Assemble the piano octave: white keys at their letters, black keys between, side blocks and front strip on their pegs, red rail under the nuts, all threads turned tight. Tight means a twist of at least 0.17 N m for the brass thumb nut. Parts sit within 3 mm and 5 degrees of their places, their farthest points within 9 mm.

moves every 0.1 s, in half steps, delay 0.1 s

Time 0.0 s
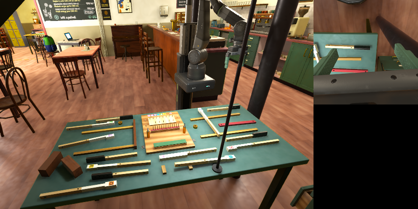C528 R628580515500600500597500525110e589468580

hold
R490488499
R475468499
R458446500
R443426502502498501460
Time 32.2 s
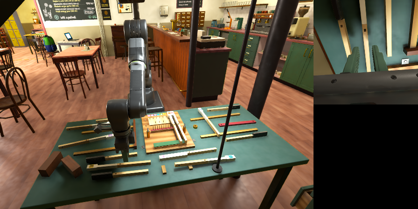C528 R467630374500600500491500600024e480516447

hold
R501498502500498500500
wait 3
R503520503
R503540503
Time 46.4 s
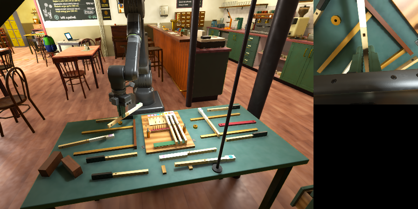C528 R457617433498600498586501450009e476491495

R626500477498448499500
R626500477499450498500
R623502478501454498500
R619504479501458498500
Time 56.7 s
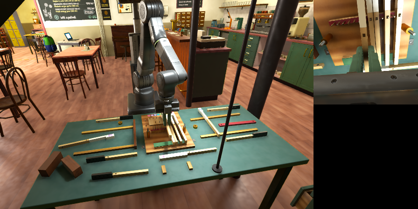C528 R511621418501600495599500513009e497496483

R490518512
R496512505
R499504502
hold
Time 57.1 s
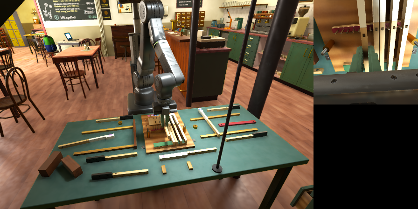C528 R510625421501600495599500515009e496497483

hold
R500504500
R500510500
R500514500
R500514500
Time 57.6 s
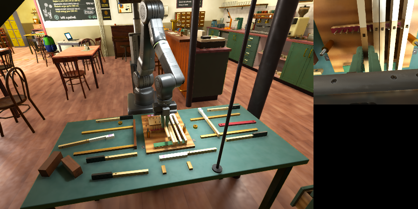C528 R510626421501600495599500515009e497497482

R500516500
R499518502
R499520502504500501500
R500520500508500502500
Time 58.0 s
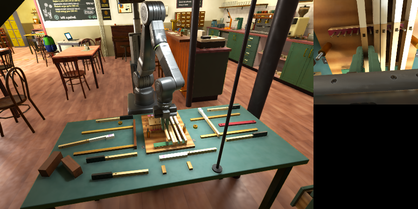C528 R510630421501600495599500515009e499499479

R500512500508500500500
hold
hold
hold
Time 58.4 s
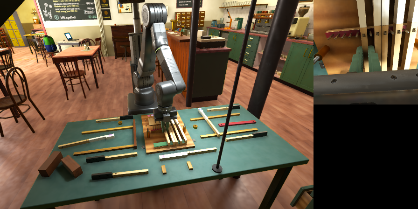C528 R510633420500600500599500515009e500501475

hold
R499498502498500499510
R499498502498500499504
hold
hold
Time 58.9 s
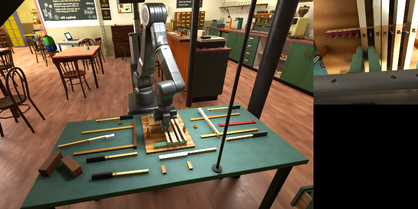C528 R510633420500600500599500515009e500500476

hold
hold
hold
R500484500
R502466501
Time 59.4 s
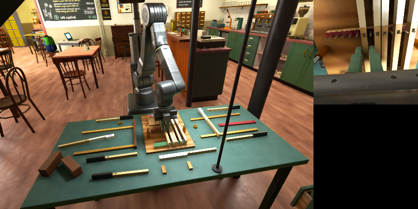C528 R510633420500600499599500515013e500500476

R517450507
R539444516500500500511
R570456523
R598474529
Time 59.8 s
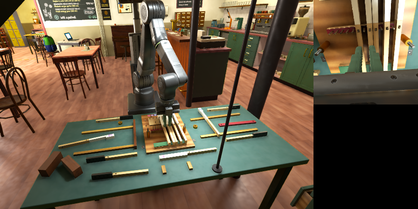C528 R514623422500600499599500515013e498497483

R609490534
R611496535502500501500
R611500535
R611502535
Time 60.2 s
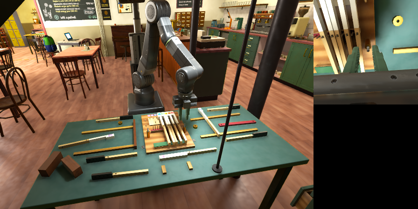C528 R537620428499600500599501515024e506497488

R607502534
R601504532
R588508528
R574514524
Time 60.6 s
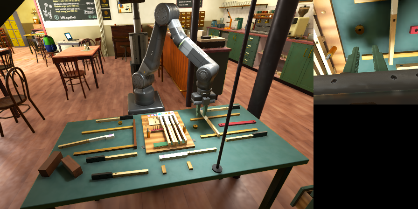C528 R561620435499600500599501515024e517501489

R556520517
R538524511
R521524506
R509520505
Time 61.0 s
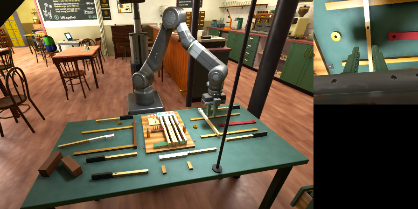C528 R574625439499600500599501515024e526505489

R501510502
R498502501
hold
hold
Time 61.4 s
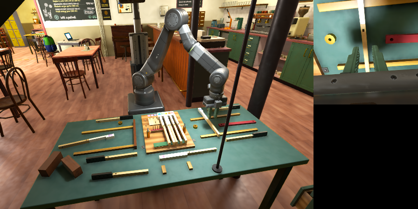C528 R576628440500600500599500515024e528506488

R496518499
R497538497
R497542497
R496534499
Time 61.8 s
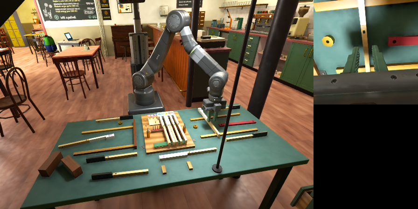C528 R575632439500600500599500515024e530508487

R498524501
R498514501
hold
hold
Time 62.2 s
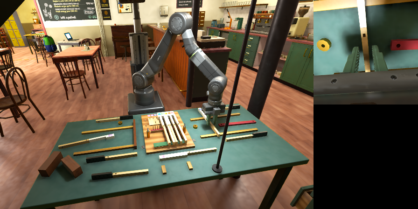C528 R575638439500600500599500515024e533511485

R500498500500498500476
hold
hold
R498498501
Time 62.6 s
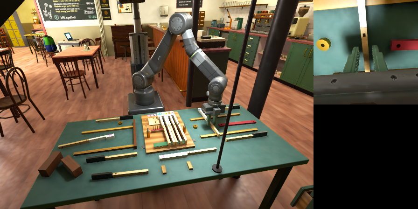C528 R575638439500600500599500516024e533511485

hold
hold
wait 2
R499478502
R496456501
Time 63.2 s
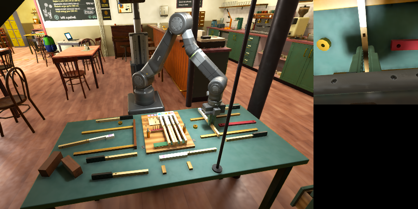C528 R575638439500600500599500516009e533511485

R486430498
R469414493
R434426483498500499500
R402452473
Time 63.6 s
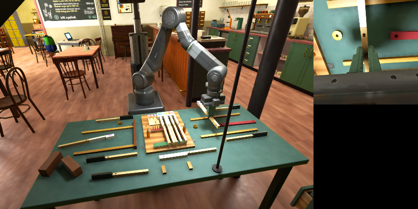C528 R570622438500600500599500516009e525504489

R382476467498502499500
R379490466
R376498467498500501500
R376500467
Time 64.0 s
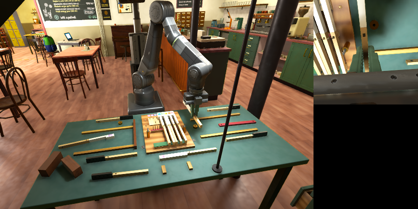C528 R545618431501600499599499516009e510498490

R378500468498500501500
R382502467496500501500
R394506471
R407512475
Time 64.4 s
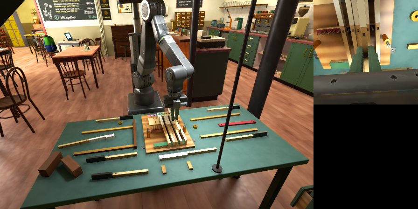C528 R519618424501600497599499516009e499495489

R428518481
R446524486
R469524491
R487522496
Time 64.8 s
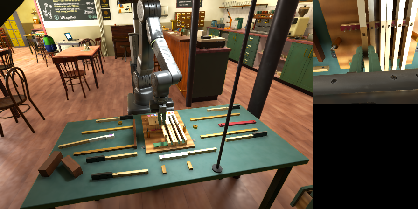C528 R506622420501600496599500516009e494496484

R496512501
hold
hold
hold
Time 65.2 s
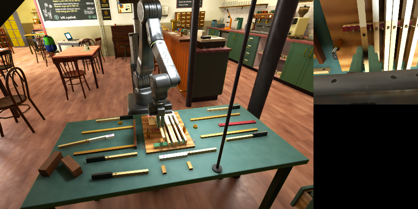C528 R504625420500600496599500516009e494497482

R500504500
R500508500
R499512502
R498514501
R498518501
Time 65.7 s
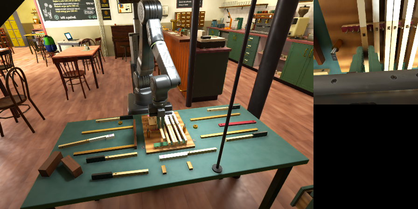C528 R504627419500600496599500516009e495497480

R499520502
R499520502504500501500
R500520500508500502500
R500512500
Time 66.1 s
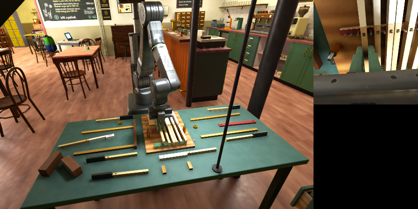C528 R504631420500600498599500516009e497499477

R499504502502500501500
hold
hold
R500500500500500500510
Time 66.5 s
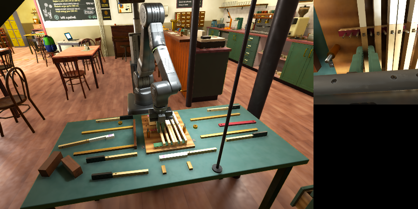C528 R504633419499600501599501516009e497500475

R500500500500500500504
hold
R499500502498500499500
hold
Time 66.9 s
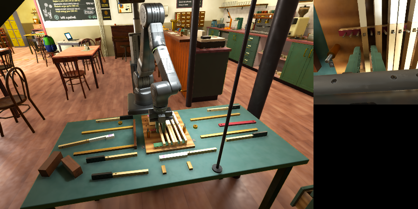C528 R504633419499600501599501516013e497500474

hold
hold
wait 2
R498480501
R494460500500502500500
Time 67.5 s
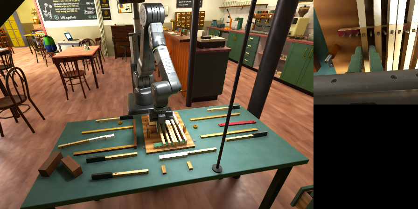C528 R504633419499600500599501516013e498500475

R471446500500508500500
R442444497500516500511
R408458494500528500500
R384480491500540500500
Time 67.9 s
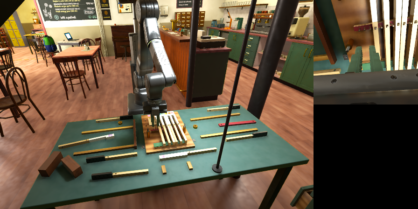C528 R495621419500600500600500507013e492496482

R376494490500548500500
R374498490500554500500
R374500490499556502500
R374500490499556502500
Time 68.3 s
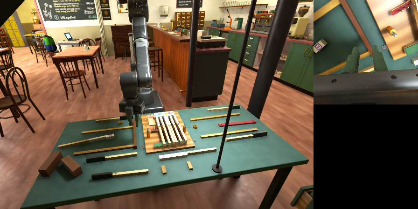C528 R468620416501600500595499469024e481495481

R374500490499554502500
R372500489499554502500
R374502490500556500500
R374502490500556500500
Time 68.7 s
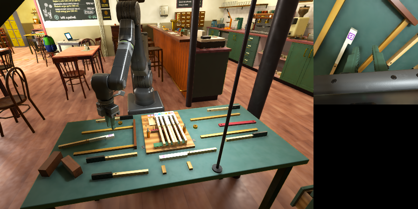C528 R440620414500600500575500434024e470498476

R376502490501554502500
R379504491501550502500
R392510491499540502500
R410518494499528502500
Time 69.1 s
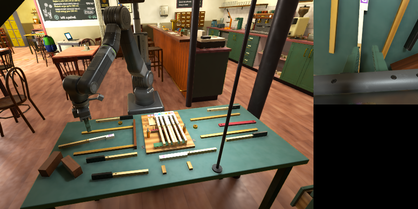C528 R413620412501600500544500410024e457502470

R437530496499518502500
R461538497499510502500
R484534499499506502500
R498524501499504502500
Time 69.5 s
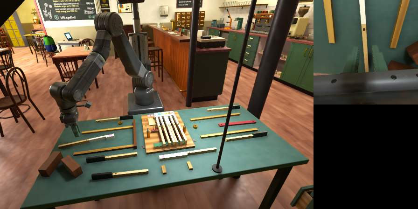C528 R401628411500600500532500405024e448508464

R501512502
R501502502500502500500
hold
hold
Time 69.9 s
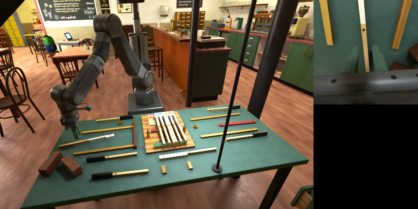C528 R400630411500600500530500405024e447510463

hold
hold
R504498501
R506498502
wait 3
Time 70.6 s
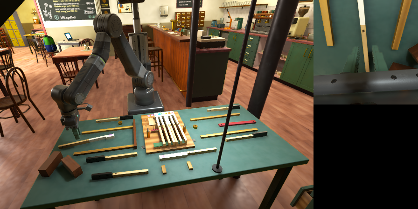C528 R401630411500600500530500405024e447510463

R497518503
R495538503
R495542503
R499534502
R501524502
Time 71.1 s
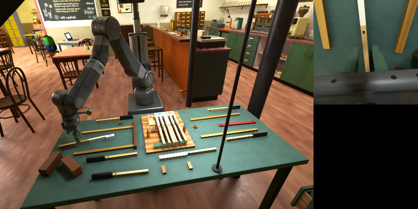C528 R400637411500600501530500405024e445513459

R501514502
hold
hold
R500498500498500499476
